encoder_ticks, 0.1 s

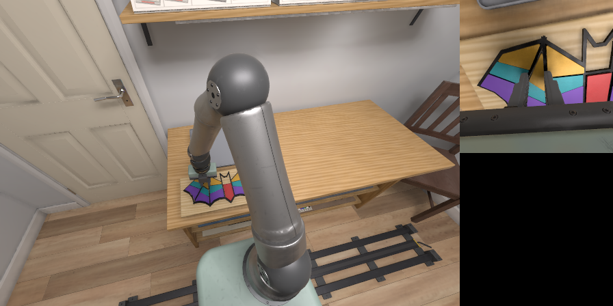R joints -14 30 9 126 -10 24 37, 416 147 42, 0 1 -100, -11 -99 -1, 22. Torso joints 479. Base. Head -14 50. Camera 7 132 726, 62 -15 -77, -23 -97 0
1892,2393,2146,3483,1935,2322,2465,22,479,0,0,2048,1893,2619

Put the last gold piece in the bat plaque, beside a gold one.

1894,2401,2147,3482,1928,2314,2470,0,479,0,0,2048,1893,2619
